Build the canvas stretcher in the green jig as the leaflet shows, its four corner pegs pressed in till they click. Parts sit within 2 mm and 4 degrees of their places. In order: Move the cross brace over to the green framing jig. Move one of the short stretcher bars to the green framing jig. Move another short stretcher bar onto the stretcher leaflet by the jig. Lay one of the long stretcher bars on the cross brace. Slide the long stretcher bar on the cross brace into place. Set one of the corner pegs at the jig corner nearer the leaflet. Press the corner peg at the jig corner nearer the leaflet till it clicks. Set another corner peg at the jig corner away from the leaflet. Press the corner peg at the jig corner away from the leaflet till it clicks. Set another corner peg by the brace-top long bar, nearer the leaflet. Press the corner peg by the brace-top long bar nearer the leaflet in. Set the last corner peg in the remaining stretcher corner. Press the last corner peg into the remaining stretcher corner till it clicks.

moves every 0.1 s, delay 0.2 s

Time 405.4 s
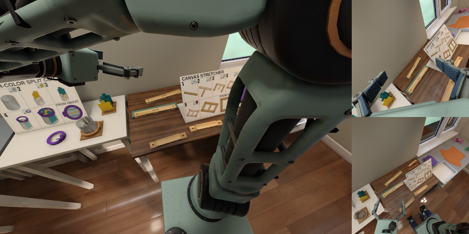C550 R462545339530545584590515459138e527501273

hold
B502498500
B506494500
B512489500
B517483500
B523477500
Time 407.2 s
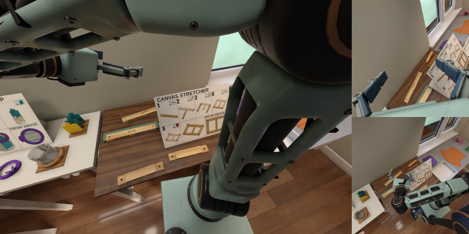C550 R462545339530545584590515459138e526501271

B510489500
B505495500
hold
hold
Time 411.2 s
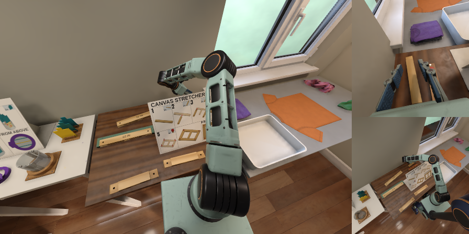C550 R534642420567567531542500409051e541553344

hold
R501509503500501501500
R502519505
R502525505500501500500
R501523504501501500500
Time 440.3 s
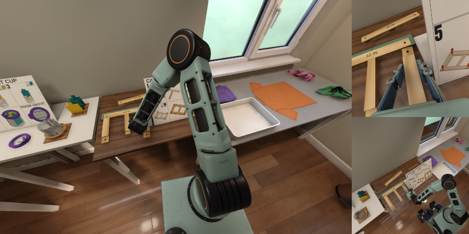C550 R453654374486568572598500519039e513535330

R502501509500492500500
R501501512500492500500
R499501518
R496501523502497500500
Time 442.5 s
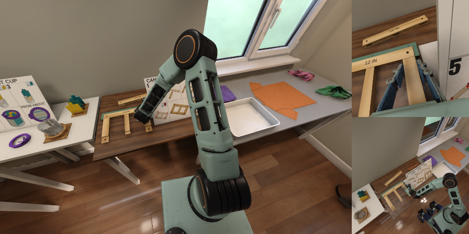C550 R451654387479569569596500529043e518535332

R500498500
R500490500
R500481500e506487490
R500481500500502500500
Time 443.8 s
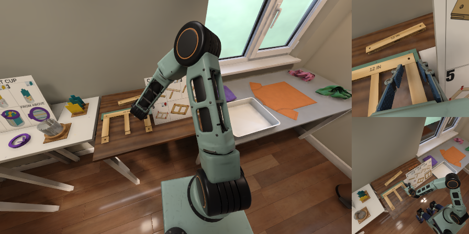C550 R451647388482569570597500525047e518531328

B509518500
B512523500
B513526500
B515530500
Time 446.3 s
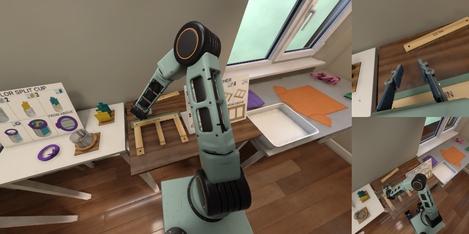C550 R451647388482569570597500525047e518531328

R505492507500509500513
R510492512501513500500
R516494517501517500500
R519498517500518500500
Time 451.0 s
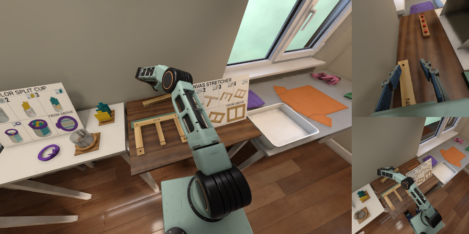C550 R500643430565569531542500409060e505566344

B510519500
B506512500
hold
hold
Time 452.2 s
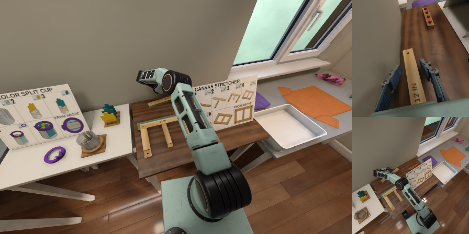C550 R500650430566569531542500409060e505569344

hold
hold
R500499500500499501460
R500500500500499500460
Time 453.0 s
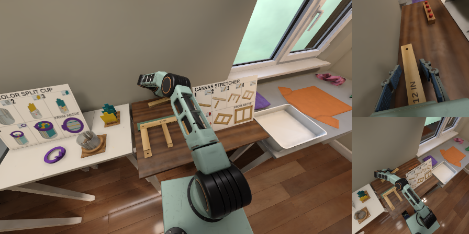C550 R500654430565569531543500410060e505572345

R500501500500500500460
R500501500500500500460
R500498500
R500487500
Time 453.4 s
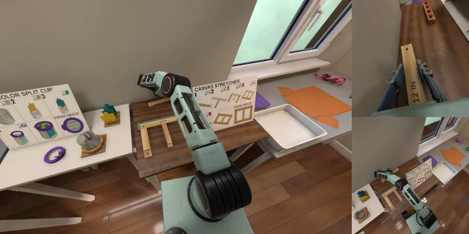C550 R500654430565569531543500410040e505572345

R500474500500499500500
R499471497500494500500
R497474492499487500500e520458492
R496475487499483500500
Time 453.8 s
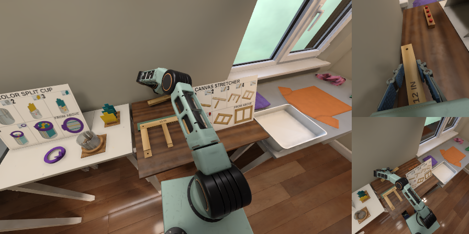C550 R500647430565569533545501411040e505568344

R496474484499482501500
R495474482499482501500
R495475482499482500500
R494476482499482500500
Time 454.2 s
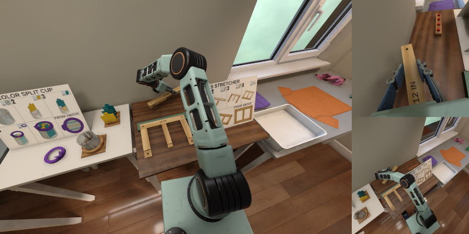C550 R498636425554569549566501425040e514548339

R493477481499482501500
R492476479499481501500
R492477479499481500500
R492478478499482500500
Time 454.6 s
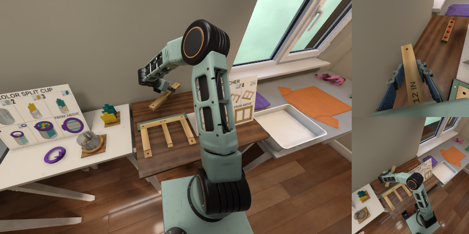C550 R495626416538569562585501447040e523530328

R491479478499482500500e518475468
R491480478499482500500
R491480477499481500500
R490481476499481500500
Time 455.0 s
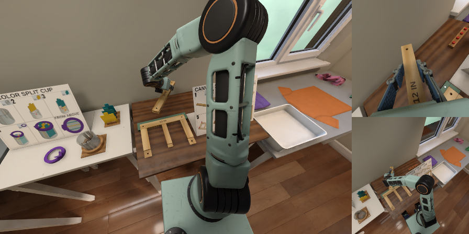C550 R491616407519569570596500474040e530517314

R489483476499481500500
R488484475499481500500
R487485475499482500500
R486487474500482501500
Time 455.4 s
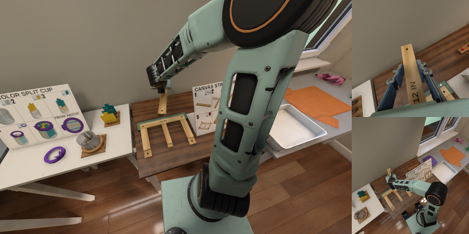C550 R487608396498569572600500503040e534507296

R486489475500482501500
R489494481499486500500
R492498488499491500500
R494499491500493500500
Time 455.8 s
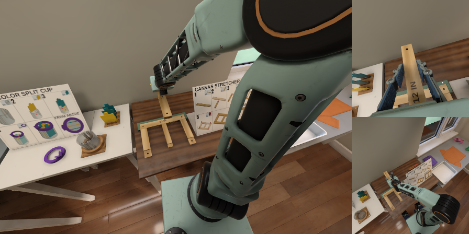C550 R481602385479569569596500529040e533502279

R494499490500493500500
R494498490500493500500e501499493
R494499492499494500500e504499496
R496500494500494500500e507500499
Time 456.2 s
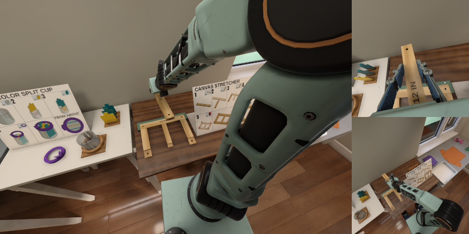C550 R478602381471569566592499540040e532501273

R494499493500494501500
R495499494500495500500
R495499494500495500500
R494500493500495500500
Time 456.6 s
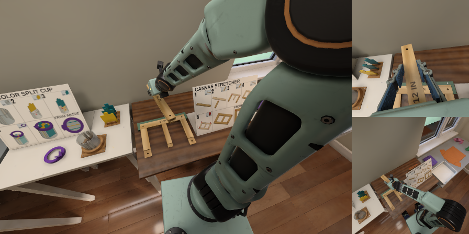C550 R476602377466570563588500547040e534501272

R496500493500495500500
R495501492500495500500
R491503488500491500500
R485507481500485500500
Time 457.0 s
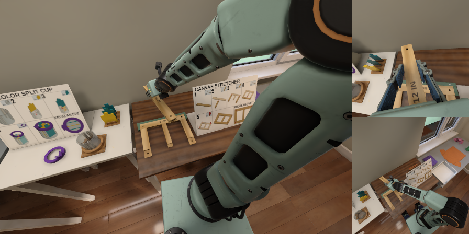C550 R474602374461570561584500554040e539501273

R482511477499481501500
R482515477499481501500
R482519480499481500500
R482521481499481500500
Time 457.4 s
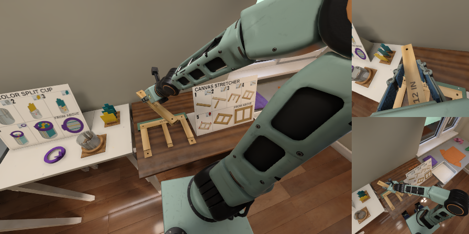C550 R467606366448569550570500572040e550503279

R483523483499480500500e537532551
R484524485500481500500e542544556
R484525487500481500500e543557559
R485525489500481500500e538566556
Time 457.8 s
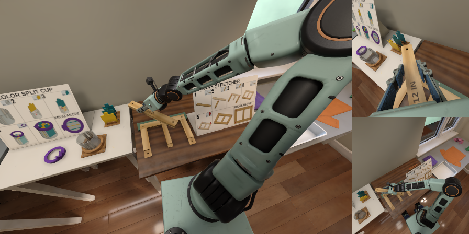C550 R460615359436570533546500589040e564513297

R489522491500485500500e528560543
R494514495500491501500e516542525
R495509495500493500500e514539520
R495508494500494499500e519560524
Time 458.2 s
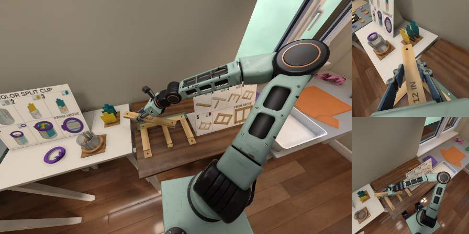C551 R454626354430570516523500597040e579538320

R495507497500495500500e523583525
R498503501e515578518
R499501502500499501500e507553509
Re502534505
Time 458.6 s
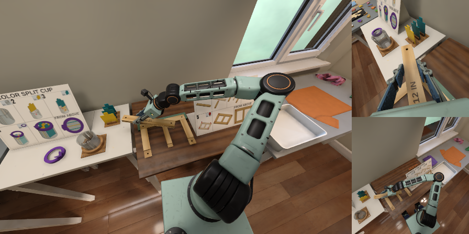C550 R452629353429570510515501599040e587565330

hold
hold
hold
hold
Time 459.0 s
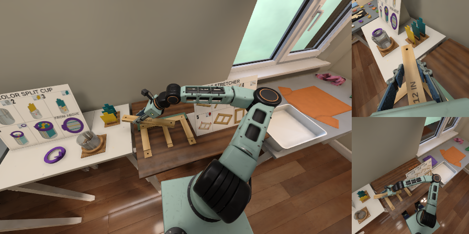C550 R452629353429569510515501599040e589581333

B498499500
B491495500
B481488500
B470481500
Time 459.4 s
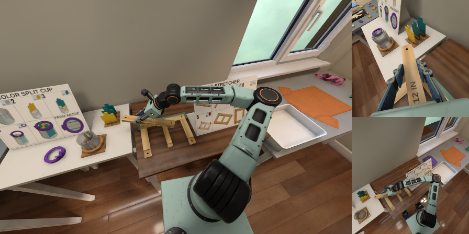C551 R452630353429569510515501599040e589581333

R502499499501500500500 B460475500
B452470500
R501499499 B449468500
B447467501
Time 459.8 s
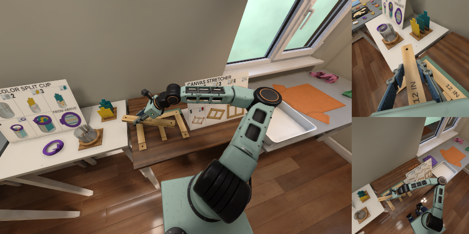C550 R453630353429569510514500599040e587581335

B449468501
B453470500
B459474500
B467479500
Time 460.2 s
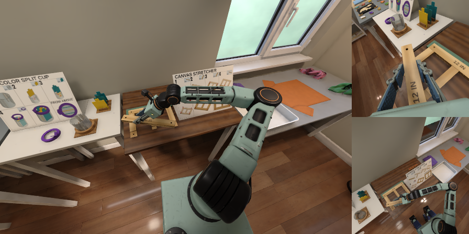C550 R452629353429569511515500599040e587581335

B477486500
R499501501499500499500 B489493500
R499501501
hold
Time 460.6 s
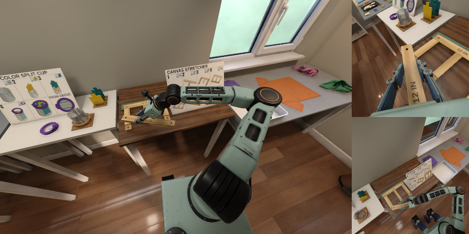C550 R452629353429569511515500599040e588581334

hold
hold
hold
hold
R499500500
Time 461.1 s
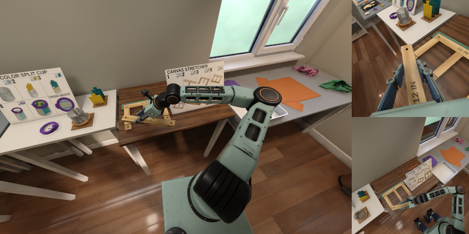C550 R452630353429570510515501599040e589580333

R496502501500501500500e496493502
R493504502e492489504
R490506502500502500500e489484505
R488507503500503500500e484478506
R486509502500503500500e481472506
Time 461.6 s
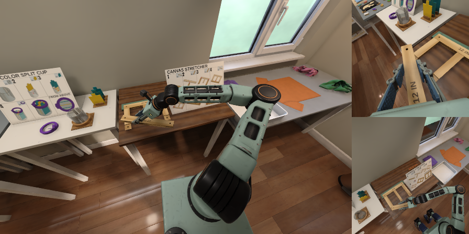C550 R450631354429570511516501599040e587578334

R484509502500503500500e476467506
R483509503e472464505
R483509502500502499500e468460503
R485508501e465458499
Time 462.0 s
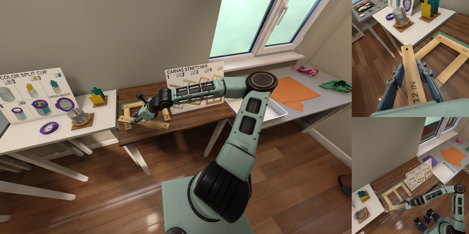C550 R443635355429569514520501598040e579567337

R486505500e463457495
R488502500500500500500e462456490
R490499498500499500500e461455485
R493497498500497500500e462457481
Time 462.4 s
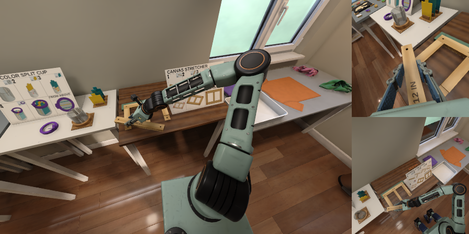C550 R436638356430569515521500598040e564550336

R496494498500495499500e462459476
R499490497500493499500e463460471
R504485495500491499500e467464469
R508481497500488500500e473470470
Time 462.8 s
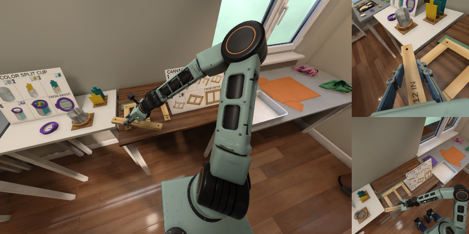C550 R433635355428569511516500599040e548532329

R512481497499486500500e480478475
R515482496499486500500e487484480
R517482495500487499500e492488484
R517483495500488499500e495490487
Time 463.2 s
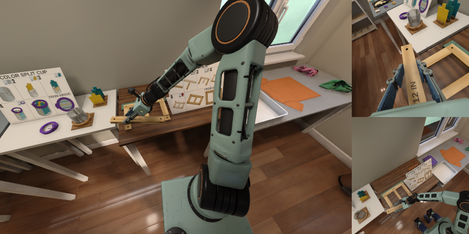C550 R437627354427569498498500600040e537519317

R516485496500490500500e496493490
R514488497499492500500e497495492
R512490497499494500500e498497494
R508493498500495500500e499498496
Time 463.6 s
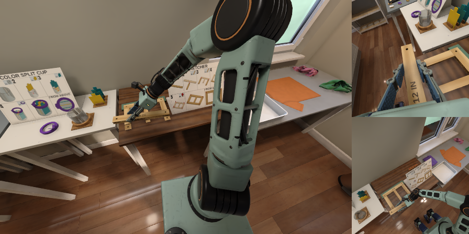C550 R444620352429569487481500598040e535514310

R504497499e499499498
hold
R500500500
hold
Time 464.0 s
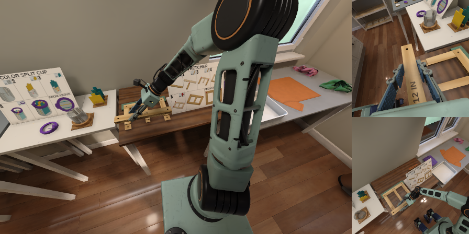C550 R447618351430569482475500597040e534513308

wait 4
R500500501
hold
hold
R500511499
R499524499
